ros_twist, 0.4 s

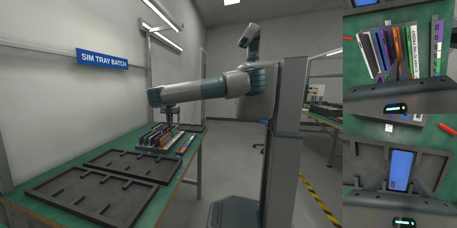R 654 -293 840, 0 0 -100, 100 1 0, 95. L 569 -9 873, 0 0 -100, -100 -1 0, 8. Base. Camera 152 997 1193, 37 -91 -19, -93 -37 -2

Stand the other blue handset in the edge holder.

right_twist: {linear: {x: 0.000, y: 0.000, z: -0.042}, angular: {x: 0.00, y: 0.00, z: 0.00}}
right_gripper: {position: 0.095}
left_twist: {linear: {x: 0.000, y: 0.001, z: 0.000}, angular: {x: 0.00, y: 0.00, z: 0.00}}
left_gripper: {position: 0.019}
cmd_vel: {linear: {x: 0.000, y: 0.000}, angular: {z: 0.000}}
